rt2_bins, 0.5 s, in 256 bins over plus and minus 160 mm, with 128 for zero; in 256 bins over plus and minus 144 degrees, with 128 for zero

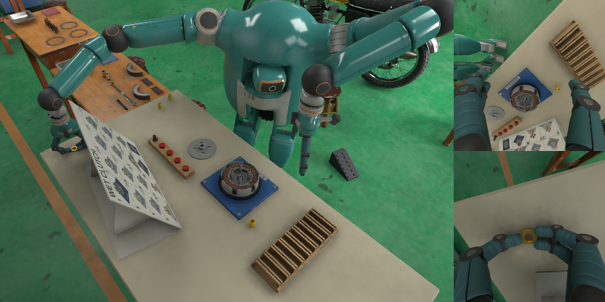R 474 -618 -1, -1 -1 -100, -76 65 0, 16, tips 0 -19 129, 12 15 130, -12 14 130. L 410 174 204, -1 1 -100, 97 25 0, 126, tips 0 76 145, 12 -74 146, -12 -74 147. Base. Camera 1066 162 848, -66 -21 -72, -31 95 1

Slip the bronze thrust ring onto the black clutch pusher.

0 128 128 142 128 128 128 253 128 128 128 128 127 127 128 127 127 128 128 128 128 128 128 0 128 128 128 128 128 128 128 128 128 128 128 128
